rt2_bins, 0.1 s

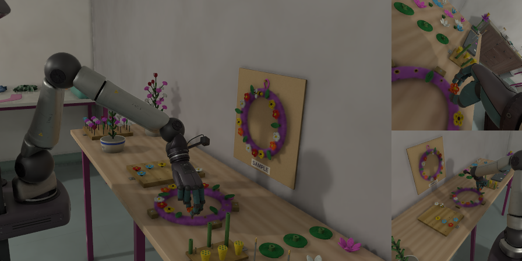R 424 -376 55, 0 0 -100, -6 -100 0, 26, tips 15 25 125, 23 67 125, 6 67 125, -10 42 59, -21 41 53. Base. Camera -92 -1206 557, 51 82 -26, 85 -52 3

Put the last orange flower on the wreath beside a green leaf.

0 128 128 128 128 128 128 225 127 127 128 128 128 128 128 128 128 128 128 129 128 128 128 128 128 128
